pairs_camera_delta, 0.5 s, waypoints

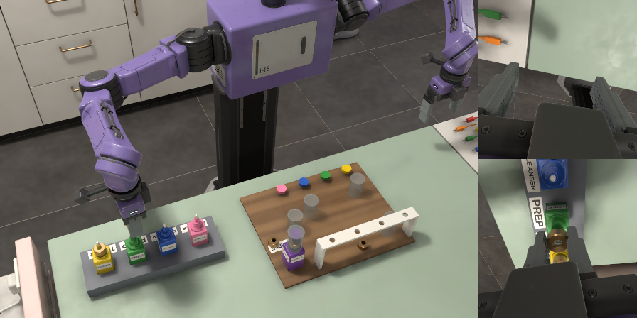R -234 148 1175, -1 68 73, 44 66 -61, 26. L 561 -132 1482, 0 68 73, -91 30 -28, 94. Base. Camera 1971, 0 -68 -73

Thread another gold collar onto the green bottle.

R: position x=-8 y=+4 z=+1 rotation rx=-0.5 ry=-1.0 rz=-1.2 grip=-25 | L: position x=+0 y=+0 z=+0 | base forward=+0 left=+0 turn_left=+0.0
